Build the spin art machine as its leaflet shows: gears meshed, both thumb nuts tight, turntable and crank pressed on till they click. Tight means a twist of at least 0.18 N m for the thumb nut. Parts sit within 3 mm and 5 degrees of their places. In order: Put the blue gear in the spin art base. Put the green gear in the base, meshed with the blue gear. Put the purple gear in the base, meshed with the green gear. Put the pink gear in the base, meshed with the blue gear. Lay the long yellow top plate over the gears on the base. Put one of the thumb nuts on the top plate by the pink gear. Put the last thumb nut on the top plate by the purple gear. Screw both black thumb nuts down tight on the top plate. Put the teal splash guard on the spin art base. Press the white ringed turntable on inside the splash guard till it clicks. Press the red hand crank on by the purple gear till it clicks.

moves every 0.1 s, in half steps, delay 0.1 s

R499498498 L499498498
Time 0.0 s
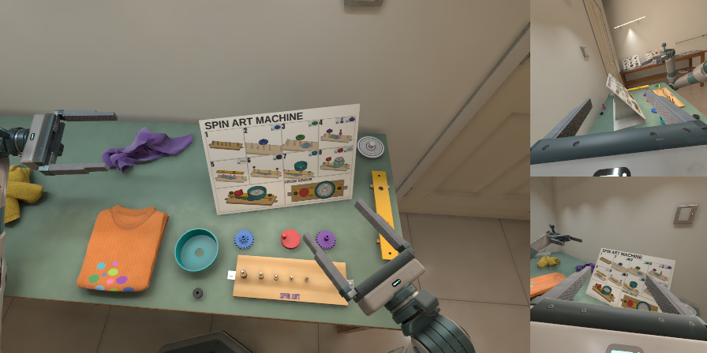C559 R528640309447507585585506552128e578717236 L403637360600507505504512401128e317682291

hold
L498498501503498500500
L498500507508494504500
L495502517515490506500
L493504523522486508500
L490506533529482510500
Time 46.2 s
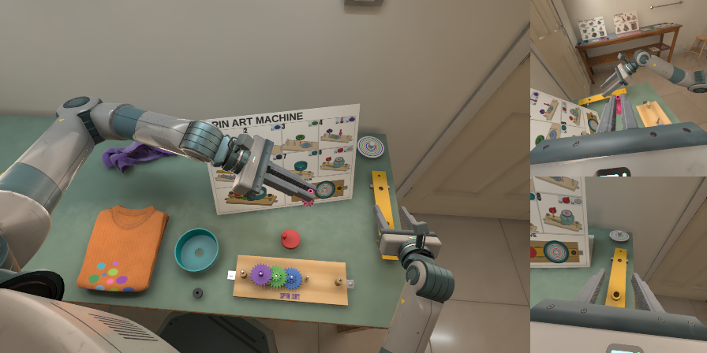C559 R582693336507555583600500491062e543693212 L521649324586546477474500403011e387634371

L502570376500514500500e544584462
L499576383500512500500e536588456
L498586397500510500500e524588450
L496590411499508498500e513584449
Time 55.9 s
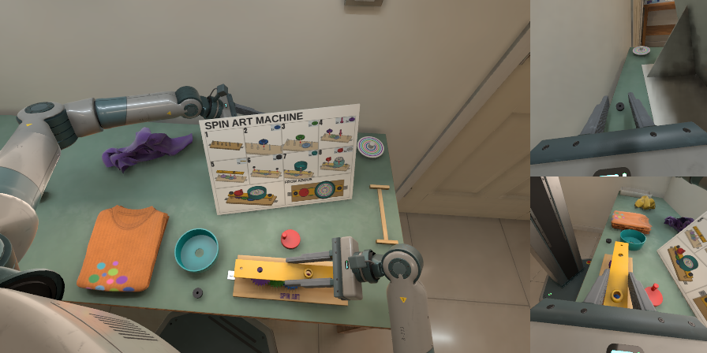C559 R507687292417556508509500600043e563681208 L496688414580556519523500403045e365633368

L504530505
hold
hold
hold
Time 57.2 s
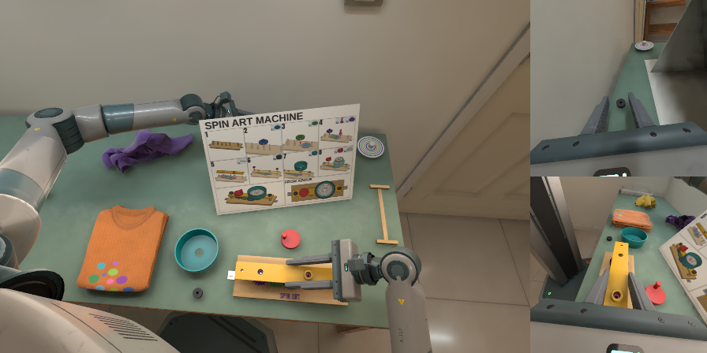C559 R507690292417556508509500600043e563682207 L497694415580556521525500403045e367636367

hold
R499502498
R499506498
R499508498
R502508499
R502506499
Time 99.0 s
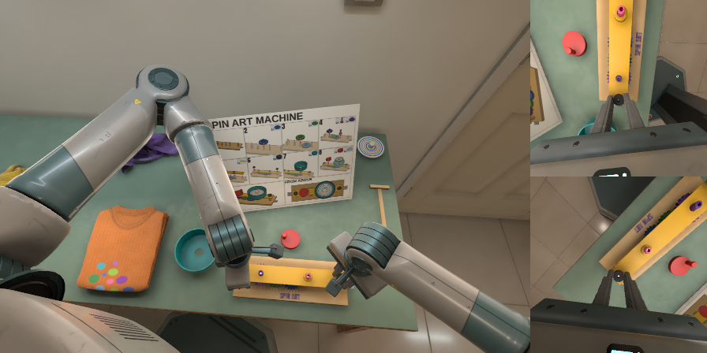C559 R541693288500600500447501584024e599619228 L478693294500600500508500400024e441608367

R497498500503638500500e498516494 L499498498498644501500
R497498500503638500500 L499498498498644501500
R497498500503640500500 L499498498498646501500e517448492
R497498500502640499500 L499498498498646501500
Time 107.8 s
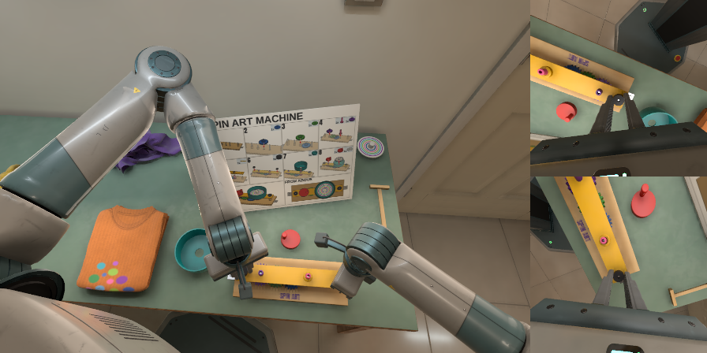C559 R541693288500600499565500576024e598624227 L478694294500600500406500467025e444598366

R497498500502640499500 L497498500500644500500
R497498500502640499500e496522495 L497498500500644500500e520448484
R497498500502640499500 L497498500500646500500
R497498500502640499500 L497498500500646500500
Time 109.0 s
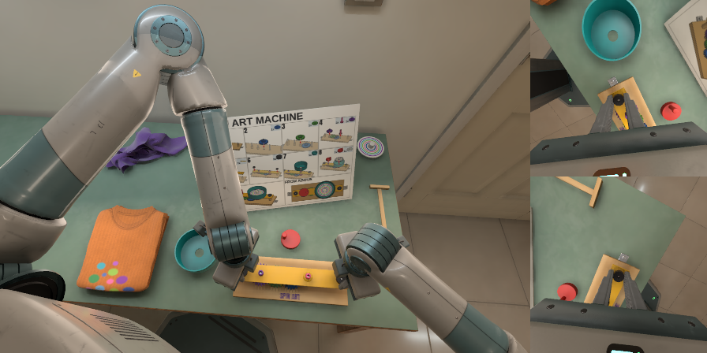C559 R541693288500600500509500400024e595636224 L478694294500600500550500587025e455573356

R497496500500616500500 L497498500500620500500
R497496500500574500500 L497498500500578500500
hold
hold
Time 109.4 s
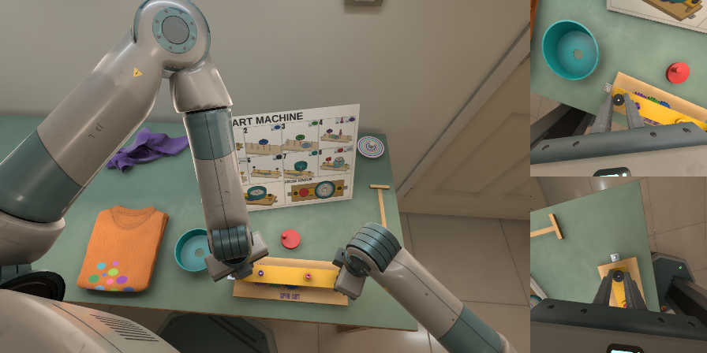C559 R541693288500600500451500413024e593640224 L478694294500600500591500542025e460566351

hold
hold
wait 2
R497496500500500500515 L497496500500500500515
R497496500502500499511 L497496500500500500510
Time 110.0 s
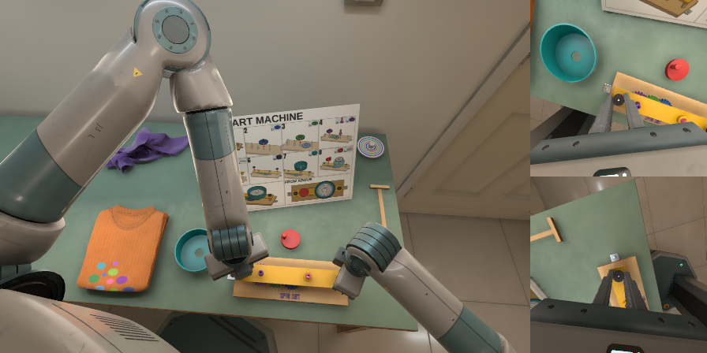C559 R541693288500600500449500414024e593641224 L478694294500600500592500539025e460565350

hold
hold
R499500498500492500500 L499500498500492500500
R499500498500480500500 L499502498500480500500
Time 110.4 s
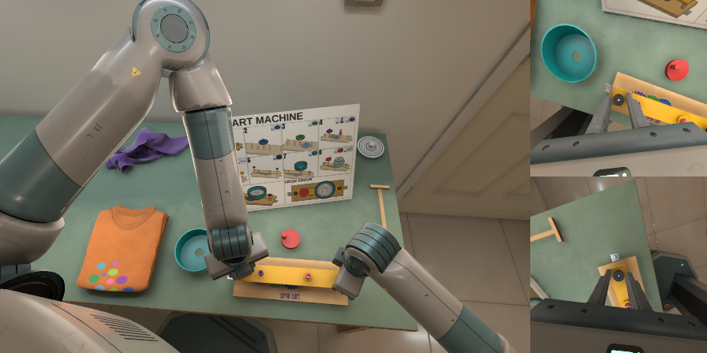C559 R541693288500600500449500414035e593641224 L478693294500600500592500539035e460565350

R499500498500452500500 L497502500500450500500
R497500500500418500500e508478504 L497500500500414500500e483532524
R497498500499388498500 L497500500502384499500
R497498500499372498500 L497498500502368499500
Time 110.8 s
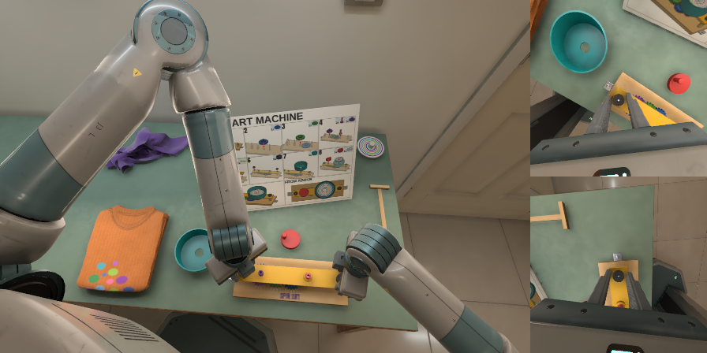C559 R541694288500600500477500403035e594639224 L478694294500600500576500565035e458568352

R499498498499366498500 L497500500500362500500e472550535
R500498500500364500500 L497498500500360500500
R497498500498364501500 L499498498500358500500
R499498498498364501500 L498500497500358500500e474552528
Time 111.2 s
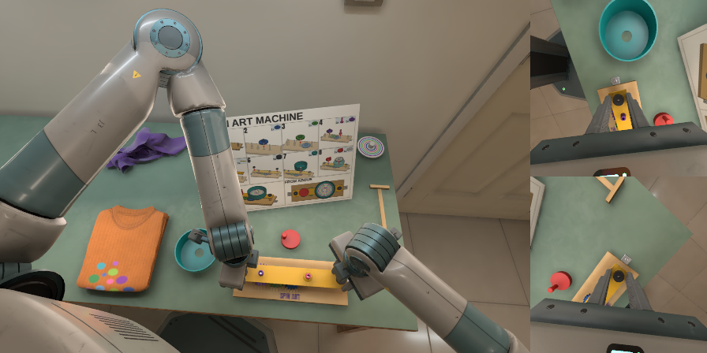C559 R541694288501600500549500413035e595635225 L478694294500600500509500600035e454576358

R497498500500364500500 L499500498500358500500
R497498500500364500500e509470505 L497500500500360500500
R497496500500364500500 L497498500500360500500
R497496500500364500500 L497498500502360499500e476552519
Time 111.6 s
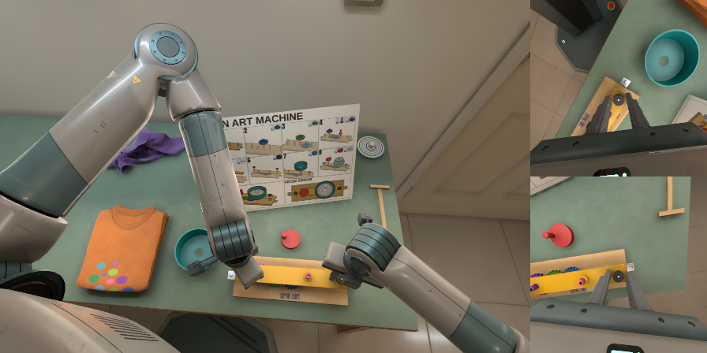C559 R541694288500600500596500471035e597631225 L478694294499600500435500576035e450584362

R499498498500364500500 L497498500502358499500e476548519
R499498498500364500500 L499500498502358499500
R499498498500364500500 L497500500500358500500e479548512
R497498500500364500500 L497500500500358500500
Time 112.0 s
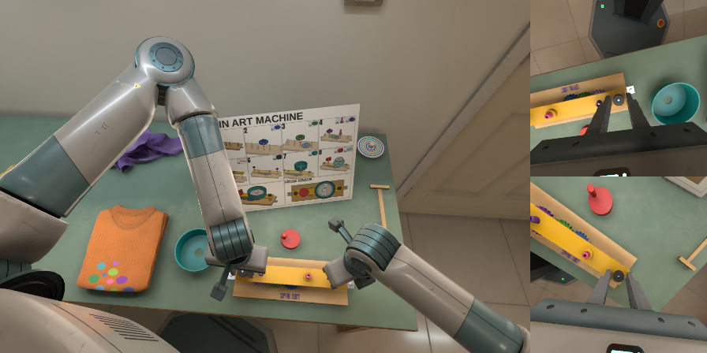C559 R541694288500600500589500545035e598626226 L478694294500600500400500507035e447592365

R497498500500364500500 L497498500500360500500
R497496500499364498500e505474509 L497498500502360499500
R497496500499364498500 L497498500502360499500
R497498500499364498500 L499500498502358499500e479548509
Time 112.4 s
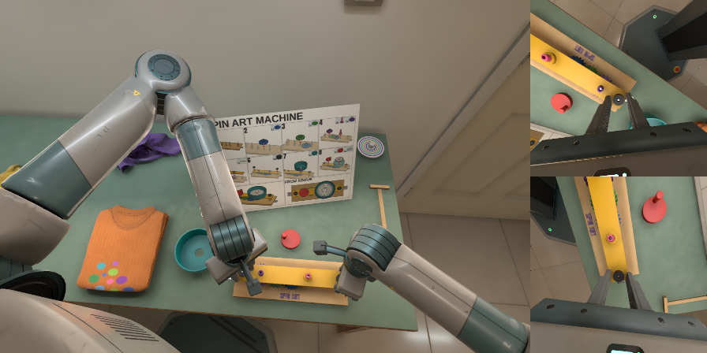C559 R541693288500600500542500591035e599623226 L478694294499600500419499442035e443600367

R497498500500364500500 L499500498502358499500
R497498500498364501500 L500500500502358499500
R499498498500364500500 L497500500502360499500e480552503
R499498498499364498500 L497498500500360500500
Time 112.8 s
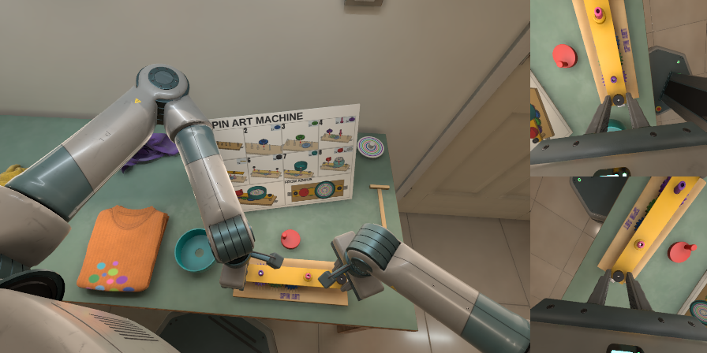C559 R541693288500600500458500591035e599620227 L478694294500600500495500400035e440609367

R497498500499364498500e503476510 L497498500500360500500e482548499
R497498500499364498500 L497498500500358500500
R497498500499364498500 L497500500502358499500e485546497
R498498501500364500500 L499500498502358499500
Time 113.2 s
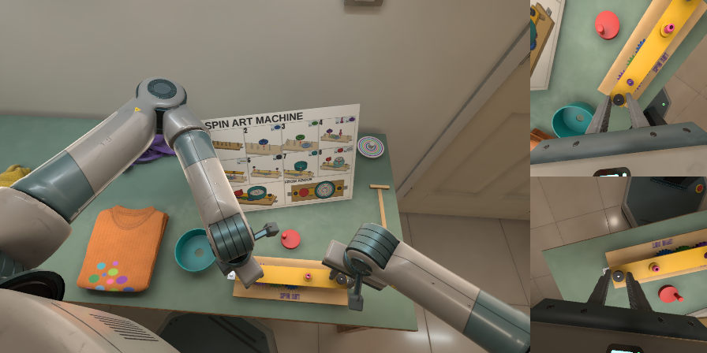C559 R541693288500600500407500537035e600616229 L478694294500600500567500426035e437617367

R497498500500362500500 L499500498502358499500
R499498498500364500500e502476506 L499498498500358500500e484548492
R499498498500386500500 L497498500500382500500
R497496500500428500500 L497498500500426500500
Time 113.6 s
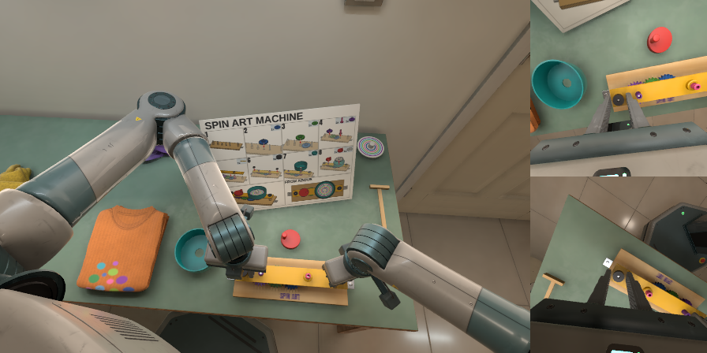C559 R541694288500600500407500462035e600613229 L478694294500600500600500496035e435626366

hold
R497498500
R499498498499498498465 L497500500500498500465
hold
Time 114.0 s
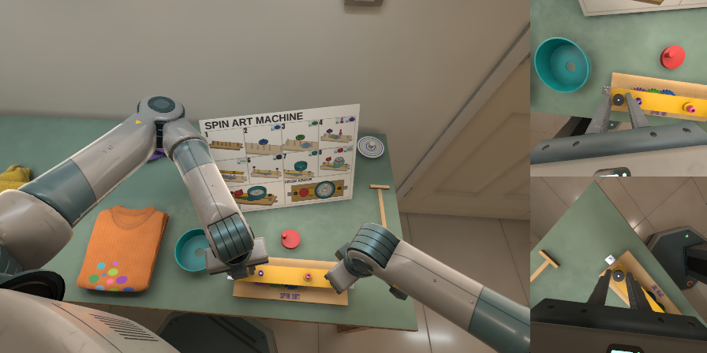C559 R541693288500600500418500442032e600611230 L478694294500600500598500519034e434628366

hold
R499498498500500500500
R499498498500524500500 L497500500500518500500
R499498498500566500500 L497500500500550500500
R499498498500606500500 L497500500500582500500
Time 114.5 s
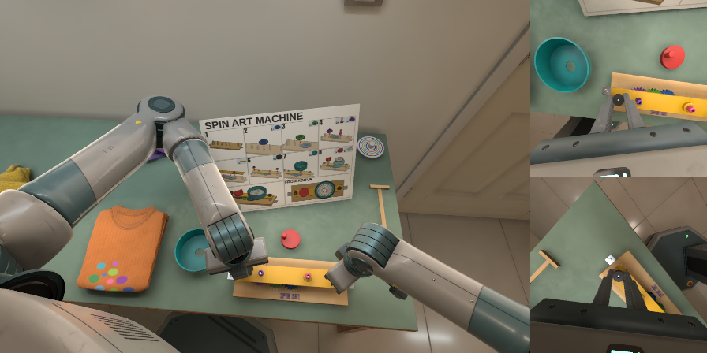C559 R541693288500600500417500444025e600611230 L478694294500600500598500517024e434628366

R499498498500628500500 L497500500500600500500e509464505
R497498500500638500500 L497500500501608502500
R497498500500640500500 L497500500501608502500
R497498500500642500500e498518497 L497500500500608500500e514456504
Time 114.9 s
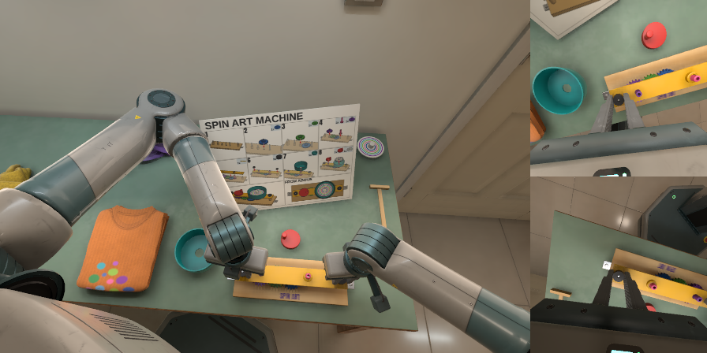C559 R541693288500600500400500504025e600614229 L478694294500600500595500469024e435623367

R497498500500640500500 L497500500500608500500
R497498500500640500500 L497500500500610500500
R497498500500640500500 L497500500500610500500
R497498500502642499500 L497498500500610500500e513460500
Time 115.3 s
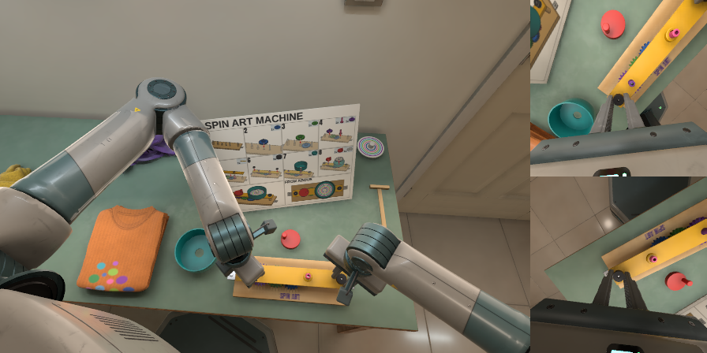C559 R541693288500600500433500574025e600618228 L478694294500600500560500420024e437617368

R497498500502642499500 L499498498500608500500
R497498500500642500500 L499498498500608500500
R497498500500642500500e496518495 L499498498502608499500e517460499
R497498500500642500500 L499498498502610499500
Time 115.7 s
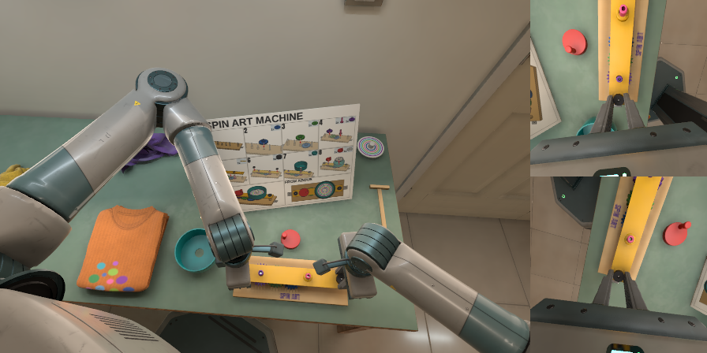C559 R541694288500600500506500600025e599622227 L478694294500600500503500400024e439611368

R497498500502640499500 L499498498502610499500
R497498500502640499500 L499498498500610500500e516460495
R497498500502640499500 L499498498500608500500
R497498500502642499500e495522497 L499498498500608500500e516458495
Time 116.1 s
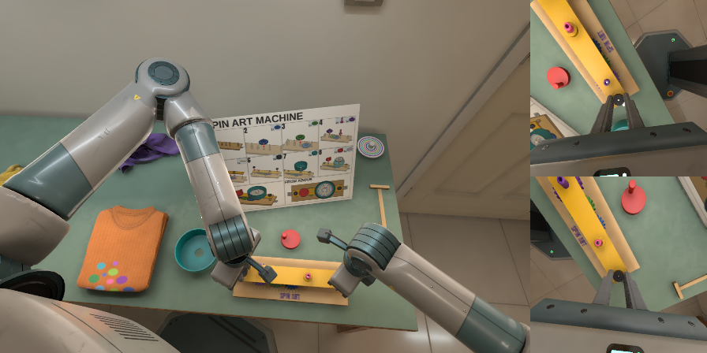C559 R541694288500600500575500566025e598625226 L478694294500600500445500417024e442604367

R498496501502642499500 L499498498500608500500
R498496501502642499500 L499498498500610500500
R498496501502642499500 L499498498499610498500e512460493
R498496501502642499500 L499498498499610498500
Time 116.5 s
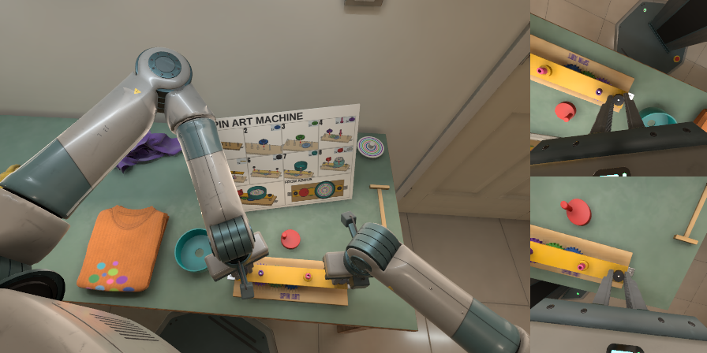C559 R541694288500600499600500503025e597629225 L478694294499600500410499456024e444598366

R498496501502642499500 L499498498499610498500
R498496501502640499500e493524498 L499498498500610500500e515460490
R498496501502640499500 L497498500500610500500
R498496501502642499500 L497498500500610500500e516458488
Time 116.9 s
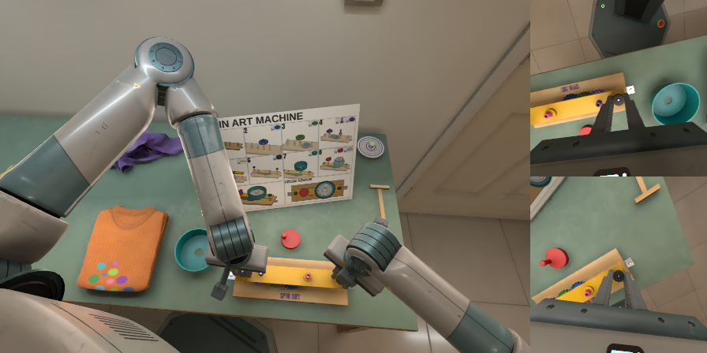C559 R541694288500600500565500424025e596633224 L478694294500600500403500524024e447592365

R497496500500642500500 L497498500500610500500
R497496500500620500500 L497498500500594500500
R497496500500578500500 L497498500500562500500
hold
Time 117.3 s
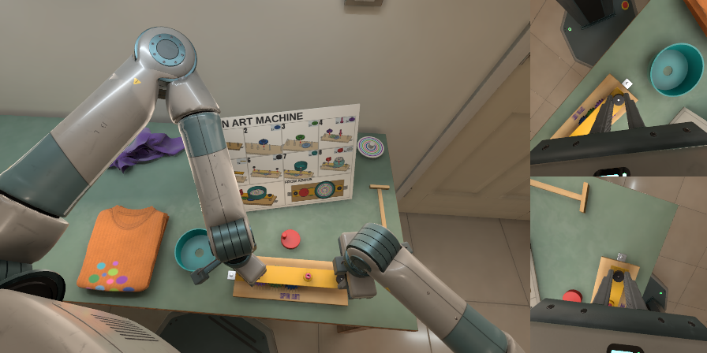C559 R541694288500600500495500400025e594637224 L478694294500600500432500573025e450586362

L497498500
hold
hold
R497498500500504500500
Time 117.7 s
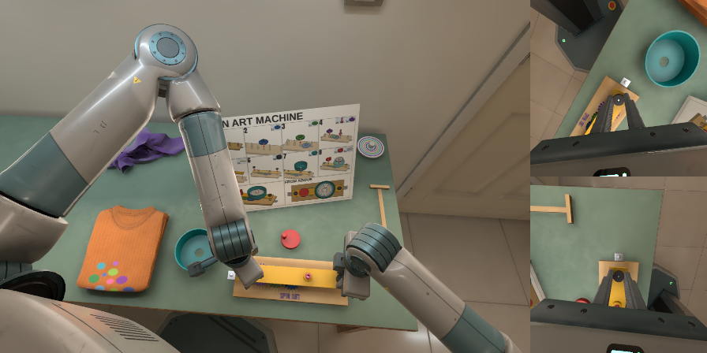C559 R541693288500600500480500402025e594638224 L478694294500600500442500581025e450585362

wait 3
L494498499
hold
hold
R497498500500532500500 L494498499500530500500e507484492
R497498500502556499500 L494498499500554500500
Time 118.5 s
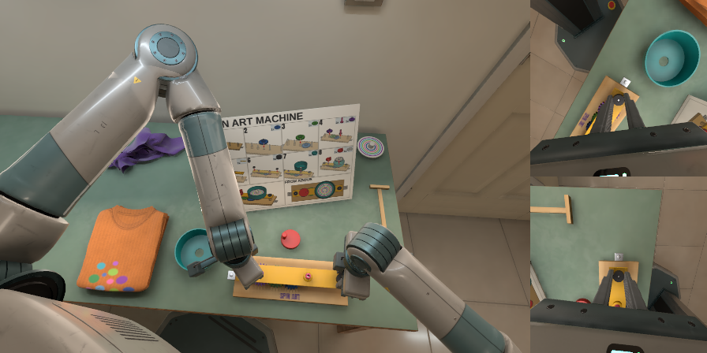C559 R541693288500600500479500402025e594638224 L478694294500600500442500582025e450585362

R497498500502556499500 L496498501500554500500
L497498500500536500500
hold
hold
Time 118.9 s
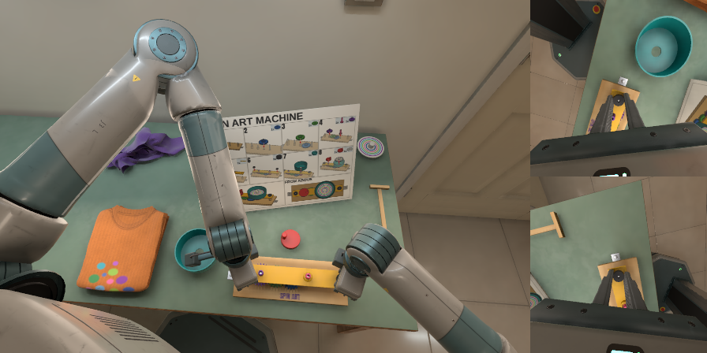C559 R541693288500600500455500411024e593640224 L478694294500600500463500593025e451582361

hold
hold
R497498500500516500500 L497498500500518500500
R499498498500530500500e500500500 L497498500500532500500
R499498498500530500500 L497498500500532500500
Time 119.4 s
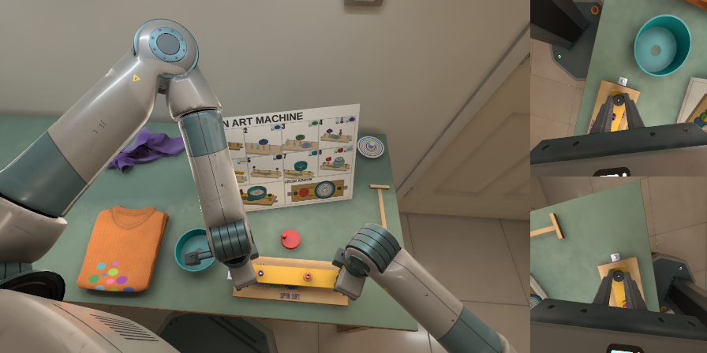C559 R541693288500600500454500411024e593640224 L478694294500600500465500594024e451582361

hold
hold
hold
hold
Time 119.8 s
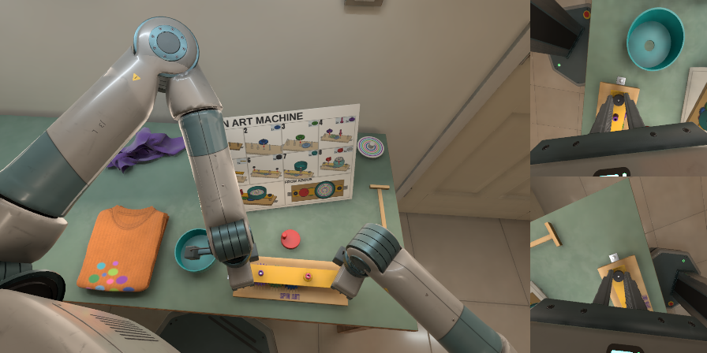C559 R541693288500600500443500418024e593640224 L478694294500600500478500597025e452580360

R497498500500514500500e487526500 L497498500500512500500
R497496502500522500500e463574499 L497498500500522500500
R498498501500530500500e435618495 L497498500500530500500
R500498500500528500500e435612495 L497498500502534499500
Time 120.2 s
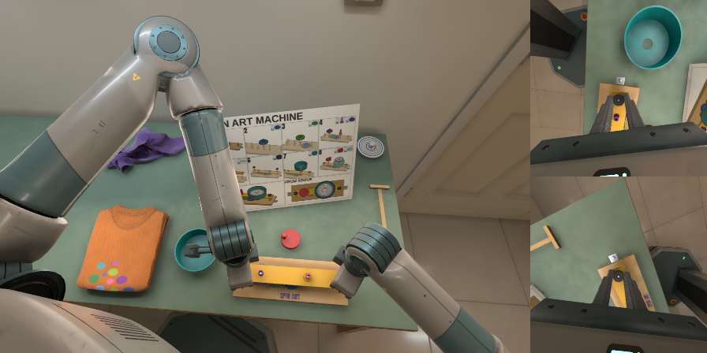C559 R541693288500600500439500421025e592644223 L478694294500600500484500599025e452580360

R500500500503522500500 L497498500502536499500
L497498500500532500500
L497498500500522500500
hold
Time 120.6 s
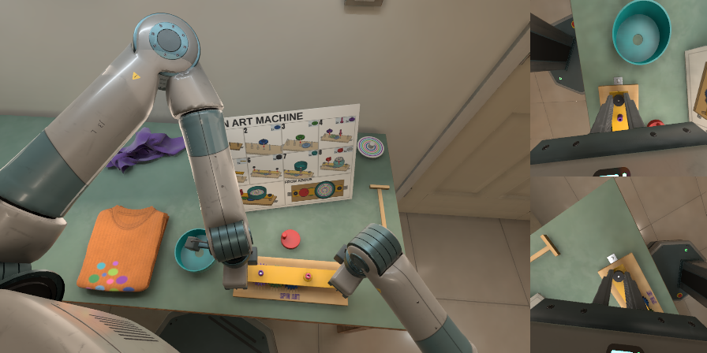C559 R541693288500600500431500428025e584657222 L478694294500600500502500600025e453578359

hold
R500500500499502498500
hold
hold
R500500500500502500517 L497498500500502500518
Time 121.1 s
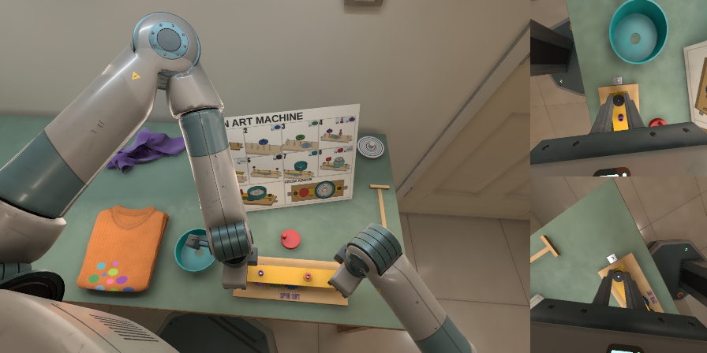C559 R541693288500600500431500428025e584658222 L478694294500600500505500600024e453578359

hold
hold
hold
hold
R497494500 L499492498
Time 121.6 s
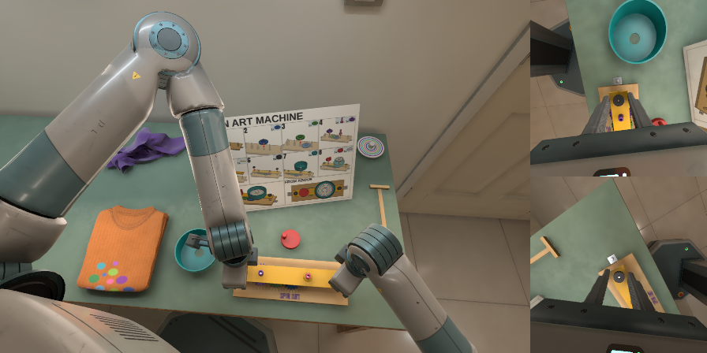C559 R541694288500600500430500429042e584658222 L478694294500600500505500600042e453578359

R498492501 L499482498
R498490501 L499478498
L497484500
hold
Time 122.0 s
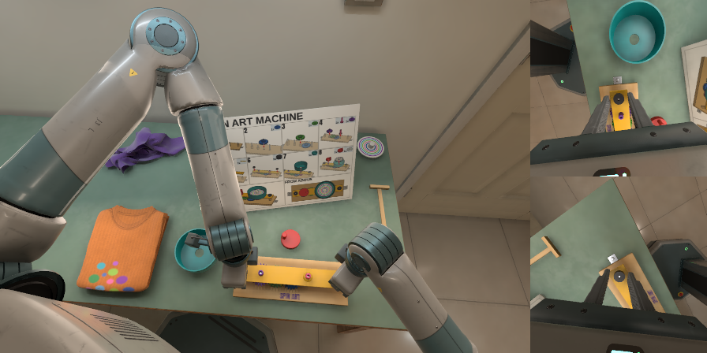C559 R541693288500600500430500429042e584658222 L478691294500600500505500600042e453576359

hold
hold
R499496498500486500500e511484501 L497486500500498500500e501484494
R499492498500472500500e522464503 L496474501501494502500
R499484498500464500500e532446505 L491460502501482507500
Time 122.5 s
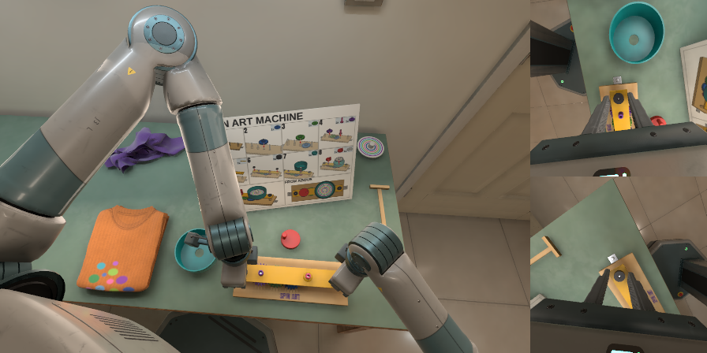C559 R541693289499600500431500428042e584657223 L478691294500600500505500600042e452575359

R497478500500464500500e535438508 L484454505500470513500
R497472500500464500500e534434511 L477454510498460517500
R498466501500466500500e533432512 L470462514498454520500
R507462505499466496500e529432520 L467470516498452520500
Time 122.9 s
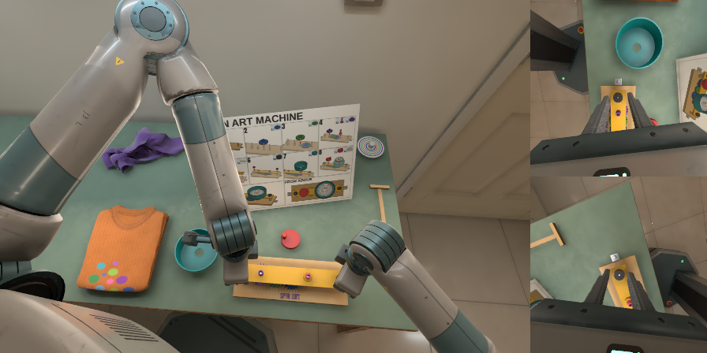C559 R541690289500600500447500415042e589648224 L476684295494600500492500600042e451568358

R514460512495466491500e527424535 L464476516495452519507
R526466523496462488500e525420539 L462482520495452519500
R533472532496458488500e526412536 L461486521492454519511
R541478539497454490500e522408531 L458488521491454517500
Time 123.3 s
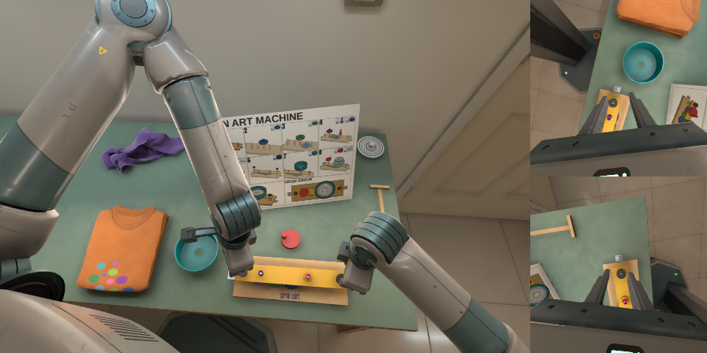C559 R543685290503600499462500407042e594636228 L472680297485599495469500595049e444565361

R546482542497452490500e517424525 L459490519491454517510
R550486547499452488500e511446520 L461492518488452517500
R553488550500450490500 L461496518488452517510
R555488553501450489500 L461496518487452516500
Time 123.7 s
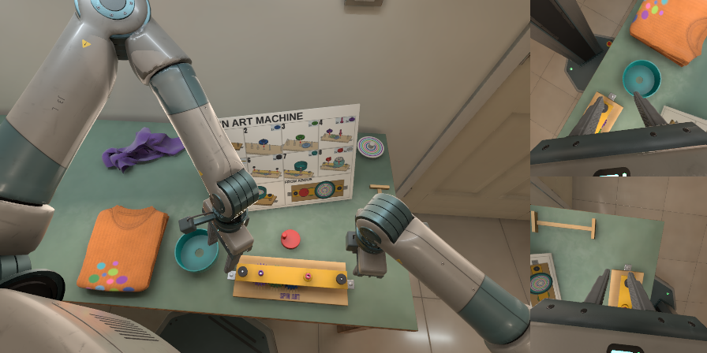C559 R551682297510599499491500400042e597623233 L465678301477596484442500582070e435566366

R556490555501450489503 L461498518486454514509
R556490558503452488500 L461498518484454512500
R557490559504452486500 L461500518484454512510
R557492562504452486500 L462502517483452511500e401528527
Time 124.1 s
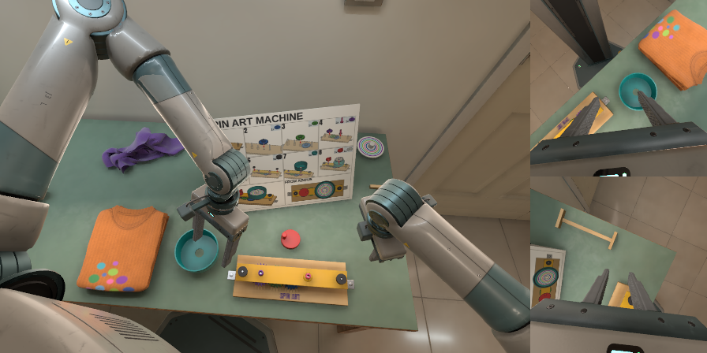C559 R560680306515599502519500402045e598620235 L459678305476592470423500563089e421570371

R556492565506452485500 L465502517483452511510
R558492567508452484500 L468502518482452509500
R557492569509452485504 L468504518481454508510e387546518
R554492572510452484500 L468506518481454505500e385552512
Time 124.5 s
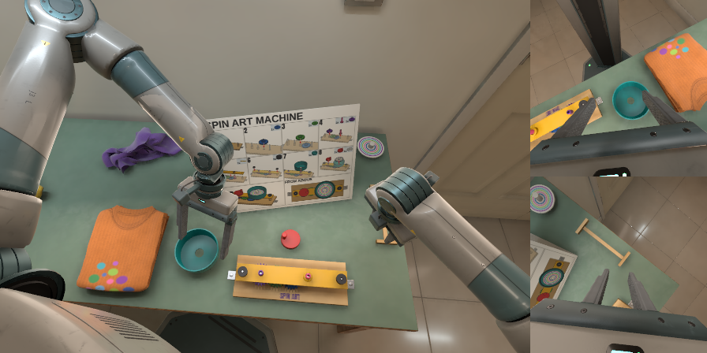C559 R570679317521597510544500410045e598618236 L454678308480587455408500540109e405575375

R554492575512452486500 L470506516481454505509e377562508
R550492580513454484500 L471508515480452503500
R550494583516454485503 L473508514480452503500
R545496586518454484500e498498507 L476512514480452501500e375566484
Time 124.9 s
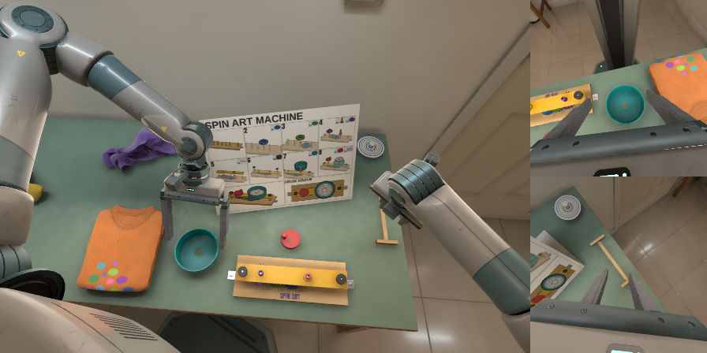C559 R578679327524595520564500423049e598616237 L449679310490582444402500518128e385583377

R542496589520456484500e498500507 L479514512482454499500e380568480
R536496594523456484500e496504511 L482520509480454498500e387566477
R531498598526458485504e496506508 L485524507480454498500e398554471
R526500604529458485500e491520515 L491530502481454495500e412550473
